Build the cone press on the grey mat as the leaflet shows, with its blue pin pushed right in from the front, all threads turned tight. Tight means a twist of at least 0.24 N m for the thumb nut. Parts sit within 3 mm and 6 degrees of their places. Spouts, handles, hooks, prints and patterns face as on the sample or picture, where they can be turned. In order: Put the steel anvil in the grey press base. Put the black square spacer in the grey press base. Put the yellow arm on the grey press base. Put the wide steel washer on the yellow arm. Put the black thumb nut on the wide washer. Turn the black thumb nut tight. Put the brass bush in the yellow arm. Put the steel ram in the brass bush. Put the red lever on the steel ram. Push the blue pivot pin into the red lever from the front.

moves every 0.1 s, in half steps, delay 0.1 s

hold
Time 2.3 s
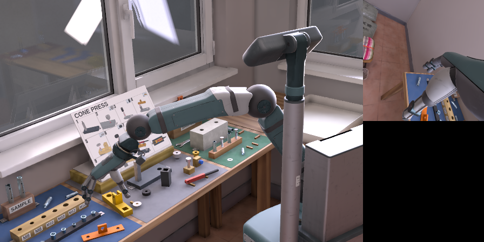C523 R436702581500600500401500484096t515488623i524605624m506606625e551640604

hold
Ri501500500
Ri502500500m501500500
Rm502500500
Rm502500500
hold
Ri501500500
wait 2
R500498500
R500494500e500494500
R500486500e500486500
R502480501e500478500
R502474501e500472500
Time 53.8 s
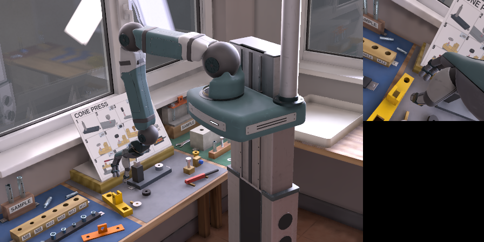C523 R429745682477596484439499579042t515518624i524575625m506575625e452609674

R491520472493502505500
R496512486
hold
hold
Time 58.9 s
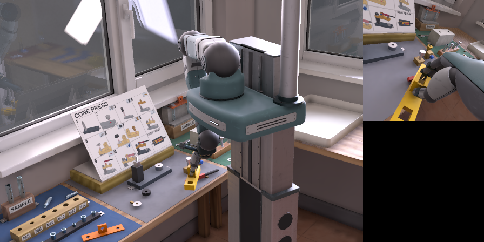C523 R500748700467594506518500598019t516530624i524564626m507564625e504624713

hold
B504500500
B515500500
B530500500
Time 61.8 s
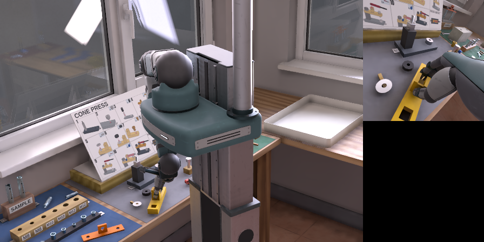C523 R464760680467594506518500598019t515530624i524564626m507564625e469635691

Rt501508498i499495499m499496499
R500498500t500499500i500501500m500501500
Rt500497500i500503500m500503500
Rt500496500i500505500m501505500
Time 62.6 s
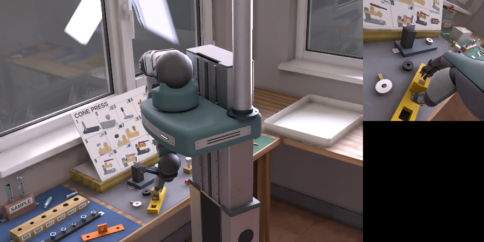C523 R464760680467594506518500598042t515518624i524576626m507576625e469635691

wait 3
R500498500
R500488500
R500476500
R500462500
R500452500
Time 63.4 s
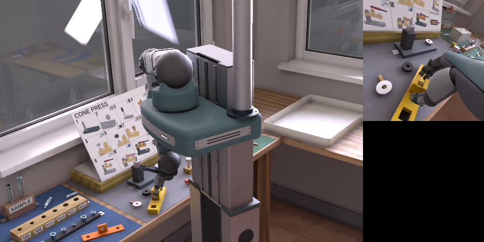C523 R464756680467594506518500598042t515518624i524576626m507576625e469630692

R499454502
R500466500
R498484499
R498496499
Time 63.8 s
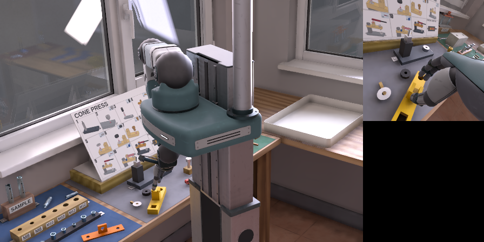C523 R464748680467594506518500598042t515518624i524576626m507576625e469624693

hold
hold
B498500500
B492500500
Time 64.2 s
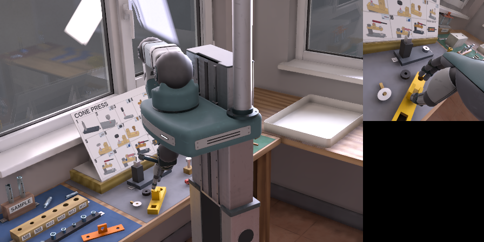C523 R464748680467594506518500598042t515518624i524576626m507576625e469623693

B482500500
B472500500
B464500500
B456500500
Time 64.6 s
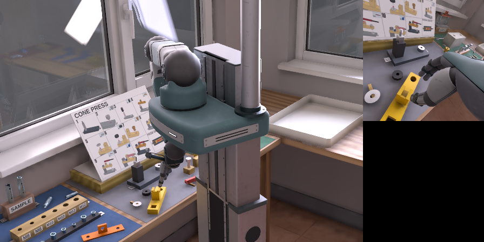C523 R472748685467594506518500598042t515518624i524576626m507576625e475624696

B449500500
B443500500
B438500500
B435500500
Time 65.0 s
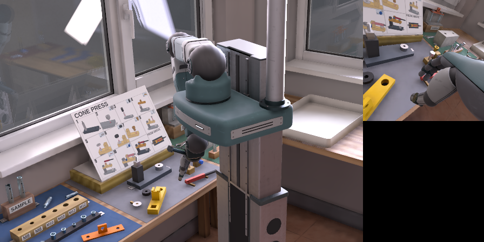C523 R495748698467594506518500598042t515518624i524576626m507576625e500624710

B432500500
B431500500
B431500500
B433500500
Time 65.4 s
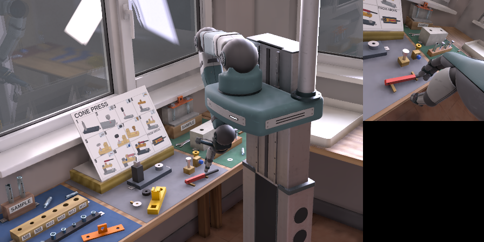C523 R522748712467594506518500598042t515518624i524576626m507576625e526623725

B436500501
B440500501
B445500500
B451500500
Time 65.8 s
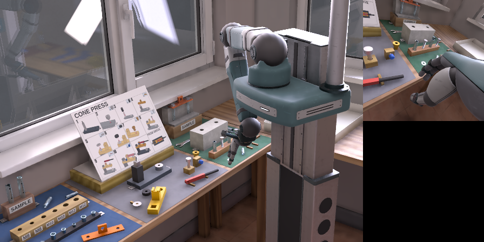C523 R542748724467594506518500598042t515518624i524576626m507576625e544623735

B458500500
B467500500
B476500500
B485500500
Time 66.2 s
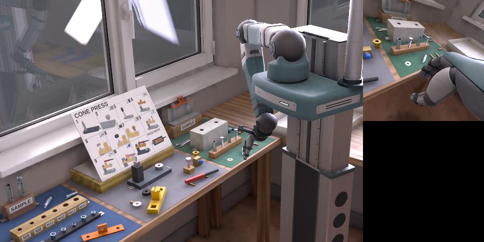C523 R558748733466594506518500598042t515518624i524576626m507576625e562623745

hold
hold
hold
hold
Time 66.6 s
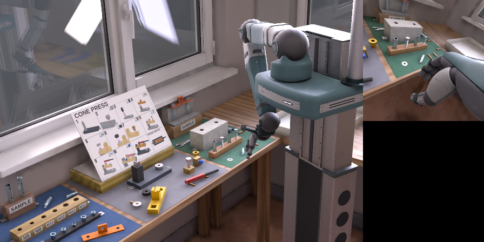C523 R559748733467594506518500598042t515518624i524576626m507576625e564623746

hold
hold
hold
R485500498501492498500t500494500i500505500m499506500
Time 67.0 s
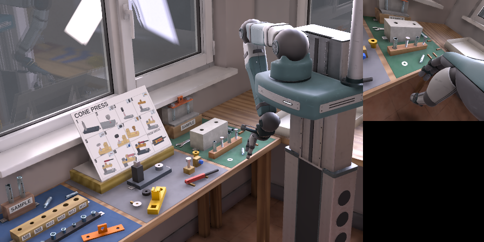C523 R559748733467594506518500598042t515518624i524576626m507576625e564623746

R470500499499484497500t500492500i500507500m499508500
R462500499500482496500
R458498497500480496500m500503500
R447498495501474494500
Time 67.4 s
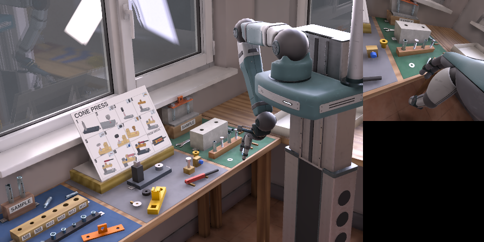C523 R552748733469595502504500600057t514511624i524582626m506583625e556621743

R435498493501468494500i500501500
R427498491501466494500
R425498490501466494500
R426500485504466493500
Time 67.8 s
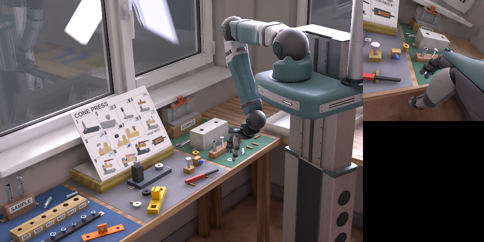C523 R537747731475597496480499598058t515510624i524583626m506583625e542617737

R424498484504466493500
R422498479504466493500
R422498476504466493500
R421498473504466493500
